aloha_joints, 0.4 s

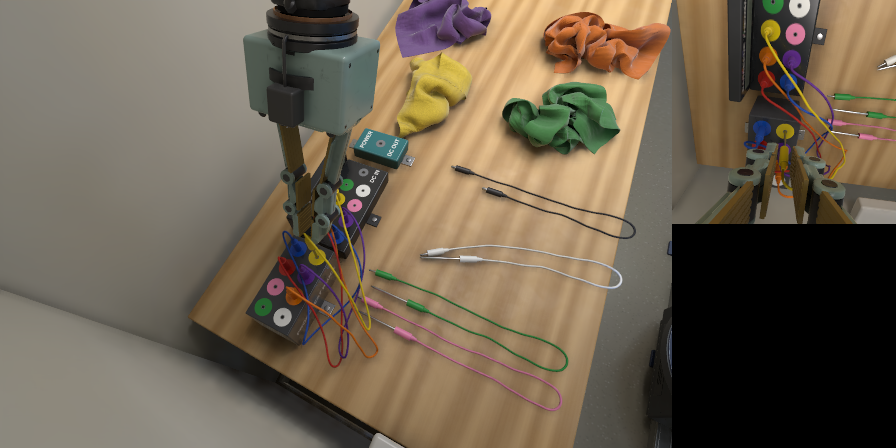R joints -13 62 55 -153 -61 90, 1034 377 170, -1 41 -91, -100 -1 1, 17. Torso joints 183. Base. Camera 825 552 615, 34 -36 -87, -87 -47 -14
[-0.234, 1.088, 0.953, -2.667, -1.061, 1.572, 0.10, 0.183, 0.000, 0.000, 0.000]

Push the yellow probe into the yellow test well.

[-0.233, 1.088, 0.953, -2.667, -1.061, 1.571, 0.00, 0.183, 0.000, 0.000, 0.000]
